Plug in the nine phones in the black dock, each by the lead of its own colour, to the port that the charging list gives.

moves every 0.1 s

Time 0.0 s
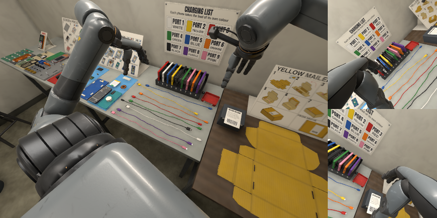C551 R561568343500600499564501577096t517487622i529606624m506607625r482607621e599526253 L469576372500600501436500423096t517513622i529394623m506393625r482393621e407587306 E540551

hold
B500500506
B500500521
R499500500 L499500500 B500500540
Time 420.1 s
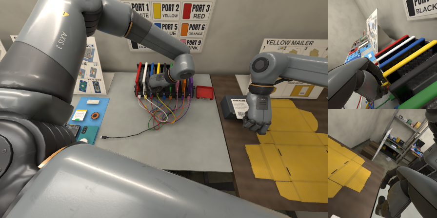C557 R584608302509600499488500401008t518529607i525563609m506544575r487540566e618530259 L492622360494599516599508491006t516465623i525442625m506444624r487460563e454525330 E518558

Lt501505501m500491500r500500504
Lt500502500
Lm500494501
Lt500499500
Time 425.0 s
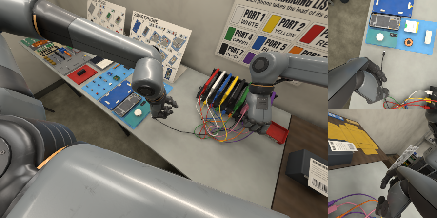C557 R584608302509600499488500401008t518529607i525563609m506544575r487540566e618530259 L509605319575564520564423507015t517469624i525438624m506437625r487460567e413518316 E518558

hold
R499500500
hold
hold
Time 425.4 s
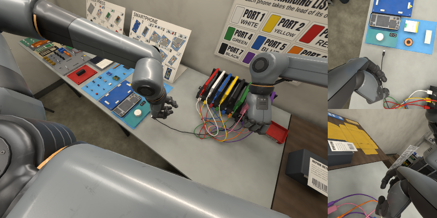C557 R584608302509600499488500401008t518529607i525563609m506544575r487540566e618530259 L509605319574564520564423507015t517469624i525438624m506437625r487460567e413518316 E518558

hold
E493500
E470499
E438498
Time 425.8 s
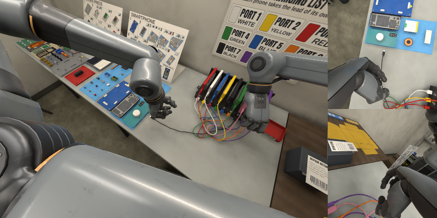C557 R583608303509600499489500401008t518529607i525563609m506544575r487540566e618530261 L508605319574564521564423508015t517469624i525438624m506437625r487460567e412518314 E517558

E407497
E391496
E395496
E418497
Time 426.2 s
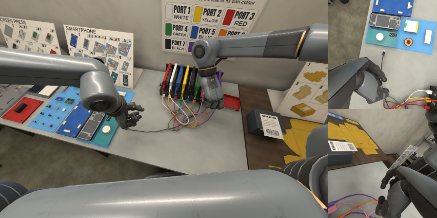C556 R546608331508600503532500405008t518529607i525563609m506544575r487540566e595530308 L471605314558564551554423534015t517469624i525438624m506437625r487460567e386518269 E492557

hold
hold
hold
hold
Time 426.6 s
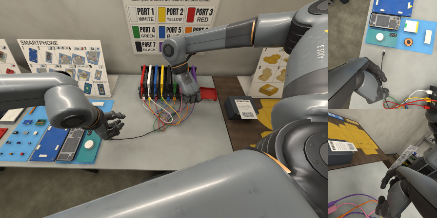C556 R529608337508600504547500412008t518529607i525563609m506544575r487540566e582531322 L458605308549564559548423543015t517469624i525438624m506437625r487460567e382518250 E483556

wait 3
Rt499500501i500501502
Rt499496506i500508509m500500508
Rt499482515i502523516m500510530
Rt500470515i503535513m500537546
Rt500466507i503531504m500560538
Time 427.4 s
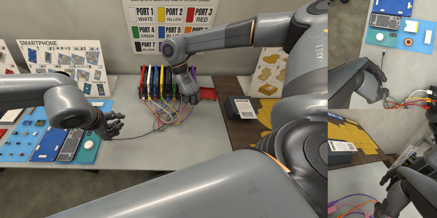C556 R529608337508600504548500412030t516518619i527581623m506547596r487540566e582531323 L458605307549564560548423543015t517469624i525438624m506437625r487460567e382518249 E483556

Ri502516498m500545519
Ri501507498m500526502
Rt500495499m500511499
hold
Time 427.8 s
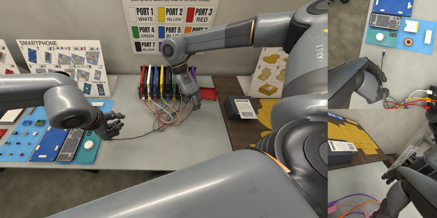C556 R529608337508600504548500412096t516489622i529606623m506603625r487540566e582531323 L458605307549564560548423543015t517469624i525438624m506437625r487460567e382518249 E483556

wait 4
Li500499500
Lt500506501i501492502m500504497
Lt500519502i502478503m500515484
Lt500533501i503466501m500517468
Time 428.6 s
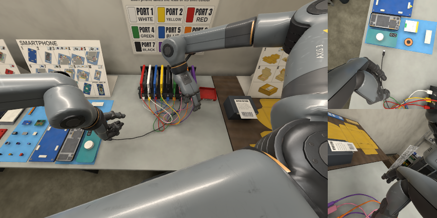C556 R529608337508600504548500412096t516488622i529606623m506607624r487540566e582531323 L458605307549564560548423543024t517476625i526428627m506444619r487460567e382518249 E483556

Lt500536497i503468497m500511461
Lt500526496i502480496m500503471
Lm500500485
Lm500501493
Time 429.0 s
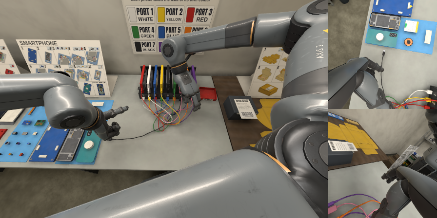C556 R529608337508600504548500412096t516488622i529606623m506607624r487540566e582531323 L458605307549564560548423543068t516512622i529399625m506455579r487460567e382518249 E483556

hold
hold
hold
hold
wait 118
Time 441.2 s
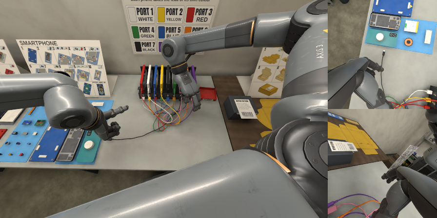C556 R529608337508600504548500412096t516488622i529606623m506607624r487540566e582531323 L458605307549564560548423543069t516513622i529398625m506456575r487460567e382518249 E483556

R497499498502497502500t500508502i500498501m500497500 L500497500t500498501i500501500
R493499496504494505500t500514501i499493501m500492500 L499495500t500493502i499506500
R487498492507489509500t500516501i499489501m500487500 L495492498t500489502i499510500
R482497489509485512500t500512500i499489500m500487500 L491492496499499500500t500487501i499508499
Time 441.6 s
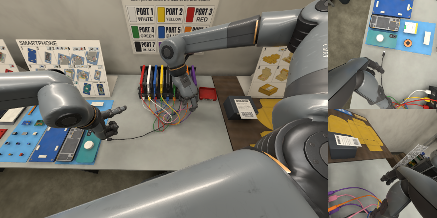C556 R525608336500599511555509417081t517501624i528598626m506599624r487540566e583529321 L457603307549564560548423543060t516507623i528406626m506456575r487460567e381518247 E483556

R478496486510483514500t500512500i499492499m500488500 L488499495495495499500i499508493
R476496486510483514500t500513500i499492499m500488500 L486507495490491499500i499510487
R476497486510483514500t500512500i499489500m500488500 L486512497486488499500t500496495i499511485
R476498487510483514500t500510500i499488500m500488500 L488514497484485498500t500492489i499510490
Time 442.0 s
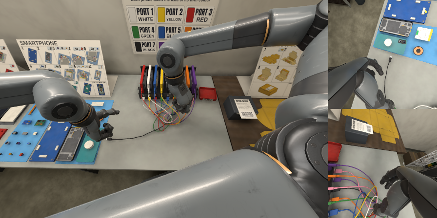C556 R513607330472593524571537440049t517517624i527584625m506581624r487540566e586527319 L450606305541573555539431561039t517495622i527422611m506456575r487460567e380519245 E483556

R476498487510483514500t500509500i499488500m500488500 L489514497483484498500t500488485i499511496
R476497487510483514500t500508500i499488500m500488500 L489515497482484498500t500490488i499510499
R476497487510483514500t500508500i499488500m500488500 L489515497482484498500t500490494i499508500
R477498488510483514500t500508500i499489500m500495500e505497496 L489516498483484498500t500491498i499505500
